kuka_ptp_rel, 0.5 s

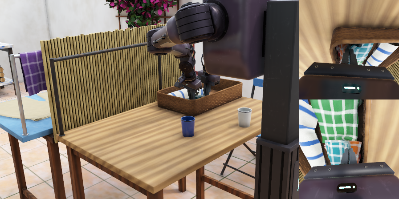R joints 93 61 -123 97 -52 -9 35, 487 -350 68, 18 -2 -98, -98 0 -18, 3. L joints 74 -18 -102 49 -53 -8 63, 489 -242 73, 16 -34 -93, 99 0 17, 3. Torso joints 794. Camera -588 998 583, 72 -63 -29, -67 -74 -5

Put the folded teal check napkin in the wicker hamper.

R: PTP_REL {A1 -0.41, A2 -0.64, A3 0.07, A4 -1.06, A5 -0.81, A6 1.59, A7 0.00}
R: GRIP(17.9)
L: PTP_REL {A1 -0.53, A2 -0.25, A3 0.21, A4 -1.05, A5 -0.33, A6 1.12, A7 -0.39}
L: GRIP(9.1)
